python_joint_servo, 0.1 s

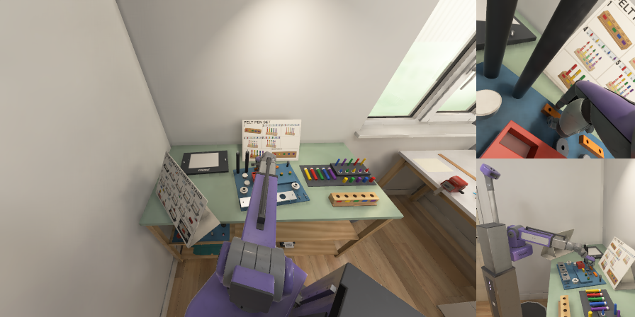R joints 62 76 99 20 -43 -34, 410 -556 845, 0 0 -100, 78 -63 0, 0, tips 15 39 122, 15 65 123, 6 34 78, -8 29 69, -16 30 59. Torso joints 683. Base. Head -49 44. Camera 10 107 1667, 48 -54 -69, -75 -66 0
arm.servo_j([1.082, 1.333, 0.099, 0.349, -0.757, -0.586])
arm.gripper.move(0.000)
arm.move_thumb(0.015, 0.039, 0.122)
arm.move_index(0.015, 0.065, 0.123)
arm.move_middle(0.006, 0.034, 0.078)
arm.move_ring(-0.008, 0.029, 0.069)
arm.move_little(-0.016, 0.030, 0.059)
torso.move(0.683)
base.move(0.000, 0.000, 0.000)
head.move(-0.847, 0.759)

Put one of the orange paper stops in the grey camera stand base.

arm.servo_j([1.085, 1.368, 0.097, 0.358, -0.800, -0.607])
arm.move_thumb(0.017, 0.057, 0.115)
arm.move_index(0.017, 0.050, 0.119)
arm.move_middle(0.007, 0.033, 0.074)
arm.move_ring(-0.008, 0.028, 0.065)
arm.move_little(-0.016, 0.031, 0.058)
